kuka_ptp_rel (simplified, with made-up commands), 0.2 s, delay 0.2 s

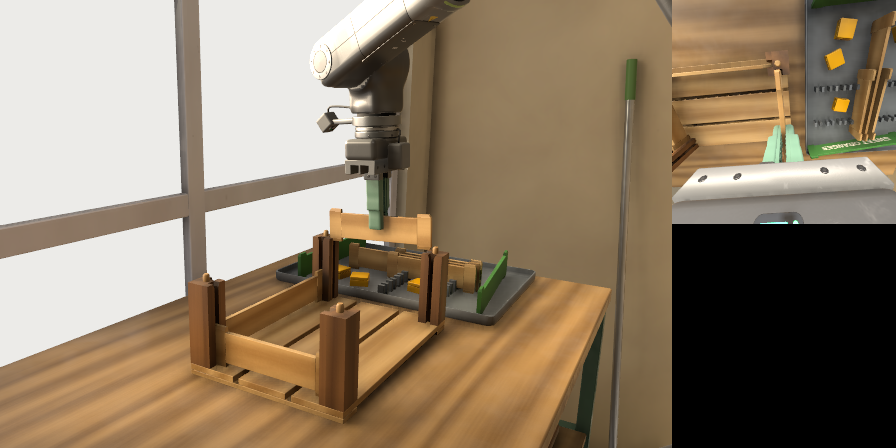R joints -17 51 64 -1 67 -20, 651 109 151, -4 -4 -100, 62 -79 0, 5. Torso joints 484. Base. Camera -106 479 331, 91 -36 -22, -37 -93 2

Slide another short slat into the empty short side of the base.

PTP_REL {A1 0.43, A2 -0.52, A3 2.07, A4 1.11, A5 -3.67, A6 -0.90}
GRIP(0.0)
